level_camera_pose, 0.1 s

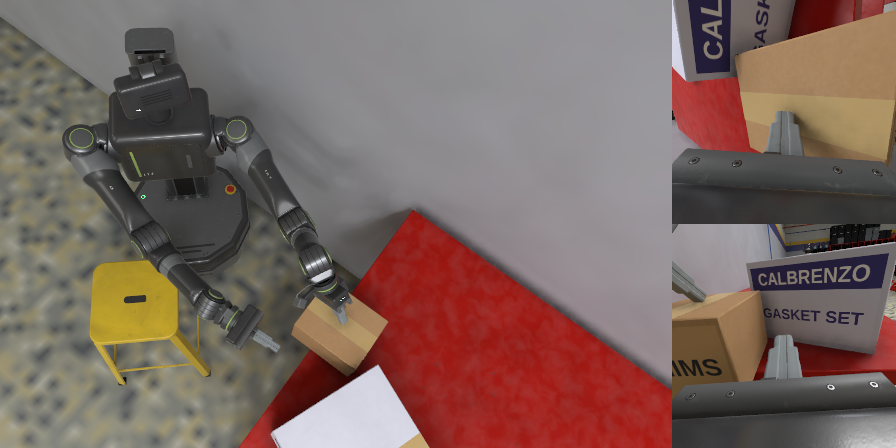R 39 1408 240, 86 1 -51, -51 0 -86, 0. L 210 1354 309, 44 75 -49, -50 66 56, 0. Camera 2407, 13 91 39, 99 -14 0
R510852310586501449449500414000 L553839327544575451450566556000

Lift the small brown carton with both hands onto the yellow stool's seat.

R510852310586501448448500414000 L552841326542576451450565557000
